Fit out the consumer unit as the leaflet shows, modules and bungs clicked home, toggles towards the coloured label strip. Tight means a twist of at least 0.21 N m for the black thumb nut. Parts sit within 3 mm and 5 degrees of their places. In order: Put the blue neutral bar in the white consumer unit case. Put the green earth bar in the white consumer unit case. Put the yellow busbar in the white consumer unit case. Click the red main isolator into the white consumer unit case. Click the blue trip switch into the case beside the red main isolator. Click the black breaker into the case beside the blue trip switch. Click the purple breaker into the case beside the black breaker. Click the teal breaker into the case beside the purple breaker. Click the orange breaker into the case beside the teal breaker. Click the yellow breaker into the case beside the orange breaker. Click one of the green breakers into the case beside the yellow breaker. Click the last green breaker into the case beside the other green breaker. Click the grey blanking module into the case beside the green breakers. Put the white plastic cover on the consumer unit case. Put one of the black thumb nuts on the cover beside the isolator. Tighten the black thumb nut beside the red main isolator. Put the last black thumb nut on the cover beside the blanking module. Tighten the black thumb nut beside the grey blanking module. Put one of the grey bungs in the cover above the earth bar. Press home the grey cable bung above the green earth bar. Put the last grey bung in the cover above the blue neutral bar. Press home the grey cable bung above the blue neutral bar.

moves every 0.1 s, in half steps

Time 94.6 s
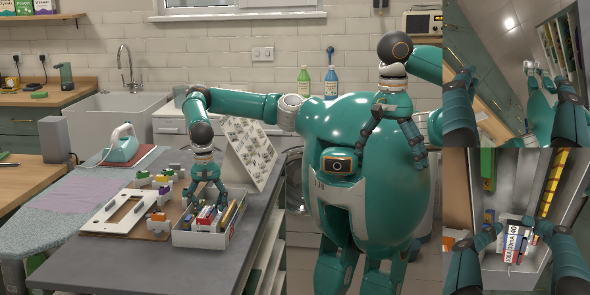C518 R482671641503600500600497496047t500466645i512521644m488539647e477603715 L586600534499600500428500570126t500575645i512426647m488426647e653575542

R481460524500528500500t500483500i500528502m500514499
R467456543502548501500m500506500
R455468559502564501500i500509500
R449486565503572499500t500499500i500504500m500499500
R449498565503576499500
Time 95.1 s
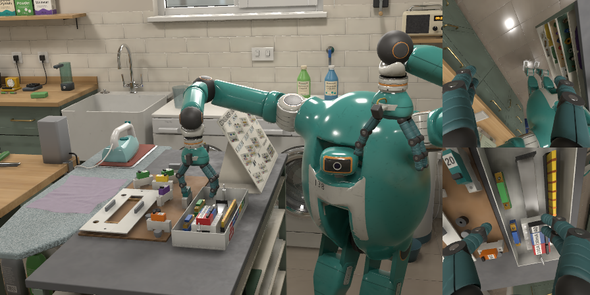C518 R473663653503600500588498452084t500449645i512549647m488551647e482597727 L586600534499600500429500570126t500575645i512426647m488426647e653575542

R451498561503576502500
R452498560503576502500
R452498560502576501500
R452498560502576501500
R451496561502574501500
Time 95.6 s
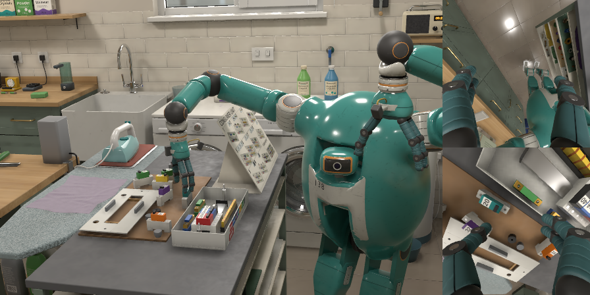C518 R461662668501600500541499409085t500449645i512550647m488551647e489594738 L586600534499600500428500570126t500575645i512426647m488426647e653575542

R449498565502574501500
R448498566501570503500
R450500563501558503500
R458502554500544500500
R473512533500524500500
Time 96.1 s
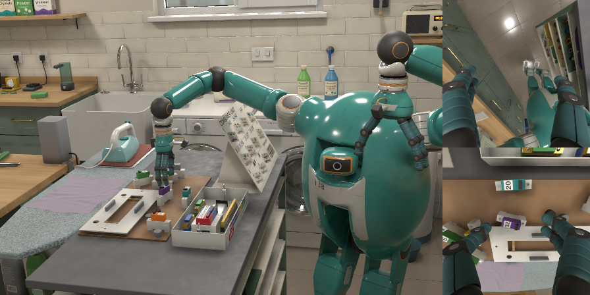C518 R447662685500600500480500402085t500449645i512550647m488551647e494592743 L586600534499600500428500570126t500575645i512426647m488426647e653575542

R487516513
R495512504
hold
hold
hold
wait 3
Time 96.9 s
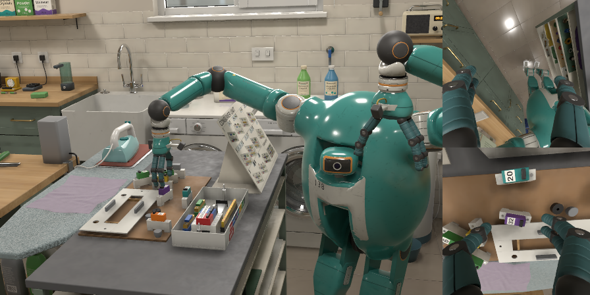C518 R445664689500600500474500403085t500449645i512550647m488551647e494592743 L586600534499600500429500570126t500575645i512426647m488426647e653575542

R502516501500502500500t500509500i500492500m500492500
R502530501t500513500i500488500m500488500
R502536501500502500500i500488500
R500534500i500488500m500488500
R500530500t500506500i500488500m500488500
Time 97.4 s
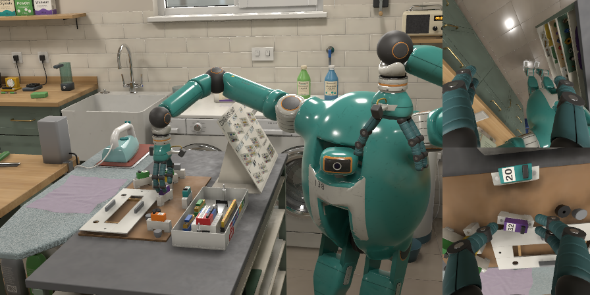C518 R445671689500600500473500404061t500461645i512538647m488539647e493593743 L586600534499600500429500570126t500575645i512426647m488426647e653575542

R500522500t500511500i500488500m500488500
R502512501t500511500i500488500m500488500
Rt500512500i500494500m500494500
Rt500505500i500494500m500494500
Rt500503499i500498499m500496499
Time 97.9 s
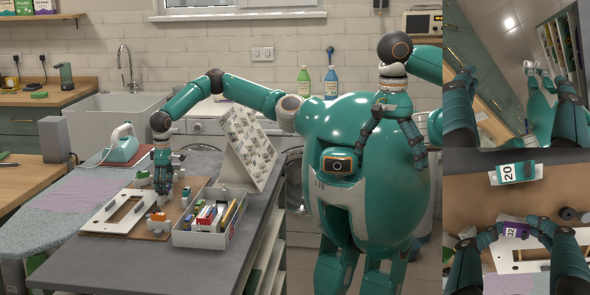C518 R445674689500600500473500404037t500472646i512524647m488528647e492594743 L586600534499600500429500570126t500575645i512426647m488426647e653575542

Rt500510497i500493498m500489497
Rt500517494i500488496m500483495
Rt500519494i500488496m500483495
R500496500t500519494i500490497m500480494
R500486500m500478493
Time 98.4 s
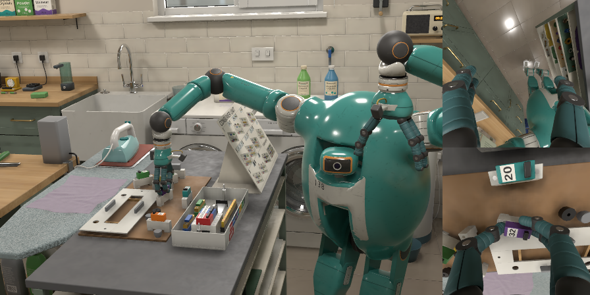C518 R445674689500600500473500404028t500475645i512511643m488529647e492594743 L586600534499600500428500570126t500575645i512426647m488426647e653575542

R501468498500494500500m500476493
R509440489500474500500
R522418479500452500500
R540420461500436500500
R556440447500428500500
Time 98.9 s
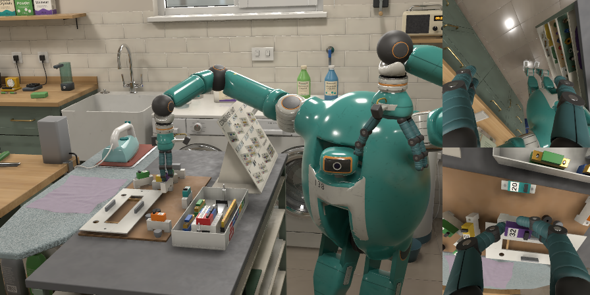C518 R450658684500600500504500400026t500475645i512508642m488529647e494591744 L586600534499600500429500570126t500575645i512426647m488426647e653575542

R564464438500422500500
R565484436500422500500
R565494436500422500500e480502471
R565498436500422500500
R566498435500422500500
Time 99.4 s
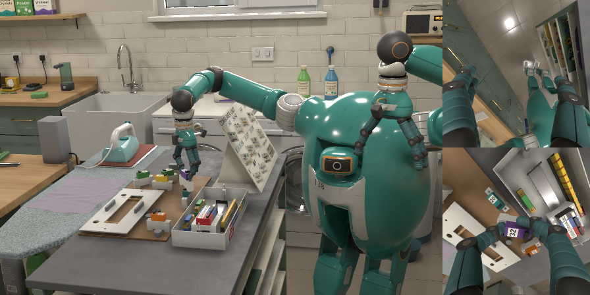C518 R467653667499600500570500428026t500475645i512508642m488529647e490591738 L586600534499600500429500570126t500575645i512426647m488426647e653575542

R568506434501424498500
R567520433500426500500
R564538438498428499500
R546554455499442497500
R527560475498460499500
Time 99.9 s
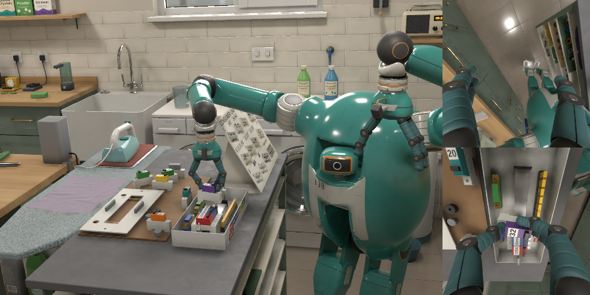C518 R484660651500600501599500486026t500475645i512508642m488529647e482597725 L586600533499600500428500570126t500575645i512426647m488426647e653575542

R512550488500478500500
R504532498e496504495
R500514500
hold
hold
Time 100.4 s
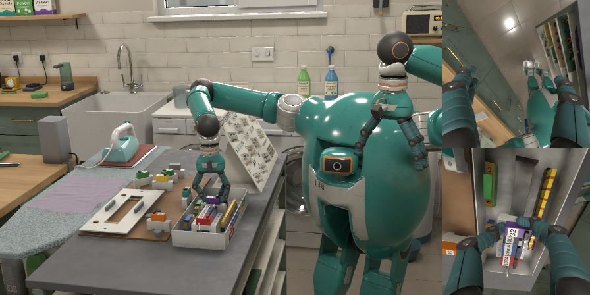C518 R485668649500600501600500496026t500475645i512508642m488529647e480599723 L586600534499600500429500570126t500575645i512426647m488426647e653575542

hold
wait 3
R499500497498500499500
R497504493
R495506492499500497500
R495506492499500497500
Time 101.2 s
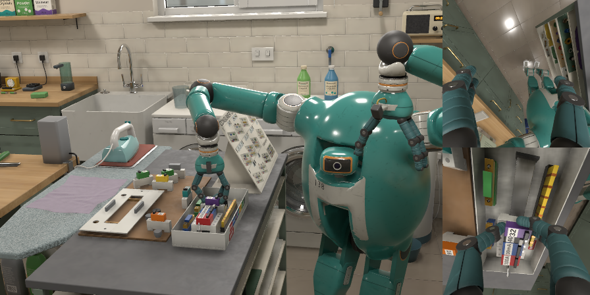C518 R485669648501600500600499496026t500475645i512508642m488529647e480600722 L586600534499600500428500570126t500575645i512426647m488426647e653575542

R496506491498500496500
R496506491
R495506492499500497500
R497508493
R498510496
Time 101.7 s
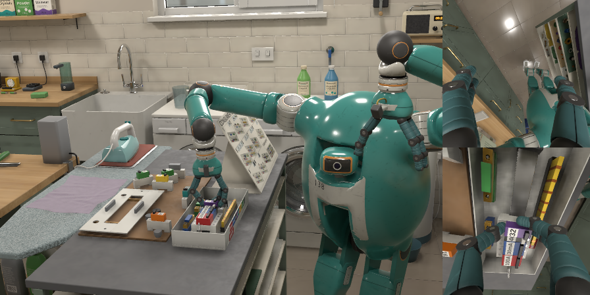C518 R484671646504600499600496496026t500475645i512508642m488529647e479601721 L586600534499600500429500570126t500575645i512426647m488426647e653575542

R498510499
R500510500
R500512500t500515495m500475492
R500514500
R500518500501500503500
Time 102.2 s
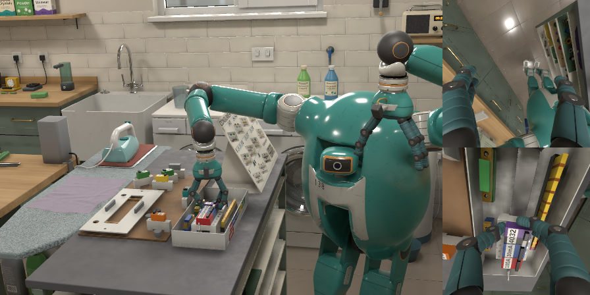C518 R483673646503600499600496496026t500475645i512508642m488529647e479602721 L586600534499600500429500570126t500575645i512426647m488426647e653575542

R500520500
R500522500501500503500m500476493
R500522500501502503500
R500522500501502503500t500517494m500478495
R500524500
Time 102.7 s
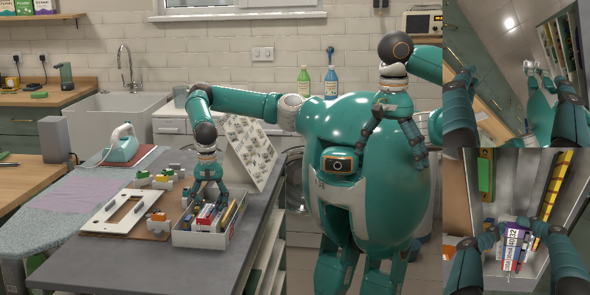C518 R483674646500600498600499496026t500476644i512508642m488530646e479602721 L586601534499600500429500570126t500575645i512426647m488426647e653575542

R500522500
R498500499501500498500 L497500498
hold
hold
hold
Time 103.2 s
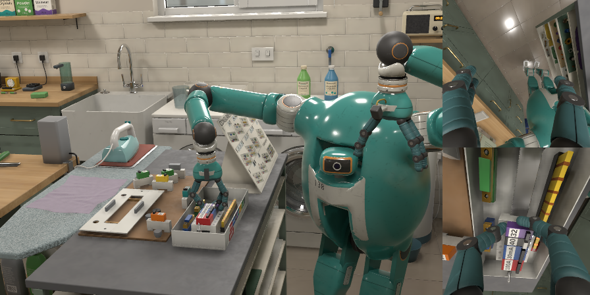C518 R483674646502600498600498496025t500477644i512508642m488531647e479602721 L585601533499600500429500570126t500575645i512426647m488426647e653575542

hold
hold
R503498499502500497500
R503492499500500496500
hold
